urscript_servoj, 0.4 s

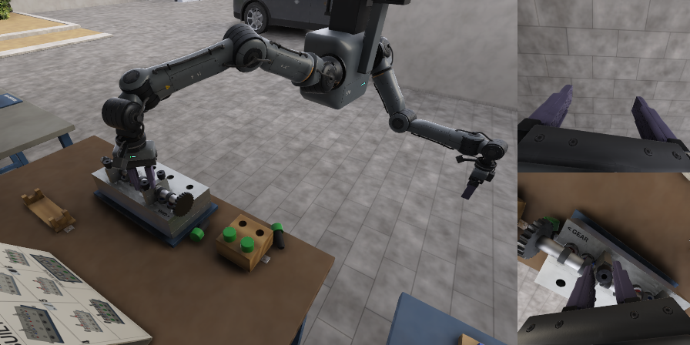R joints 13 120 -124 51 39 64 -35, -87 -877 1029, 0 0 -100, -58 -81 0, 30. L joints 34 -4 -5 64 1 -98 6, 614 183 746, 0 0 -100, 0 100 0, 94. Torso joints 358. Base. Camera 539 -1103 1526, -53 59 -61, 74 67 1
servoj([0.2317, 2.0960, -2.1633, 0.8950, 0.6852, 1.1154, -0.6126]) # right
rq_move(174) # right
servoj([0.5919, -0.0611, -0.0940, 1.1111, 0.0147, -1.7058, 0.0974]) # left
rq_move(0) # left
set_torso([0.358])
set_base([0.000, 0.000, 0.0000])

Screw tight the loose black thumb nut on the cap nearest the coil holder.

servoj([0.2270, 2.0963, -2.1606, 0.8973, 0.6827, 1.1144, -0.6080]) # right
rq_move(223) # right
set_base([0.000, 0.000, 0.0001])
